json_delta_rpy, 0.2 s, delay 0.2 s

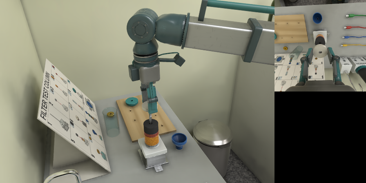R 385 596 219, 0 -1 -100, -100 0 0, 44. Camera -158 760 600, 84 -20 -51, -28 -96 -8

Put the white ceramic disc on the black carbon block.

{"arm": {"grip": 0.34}}
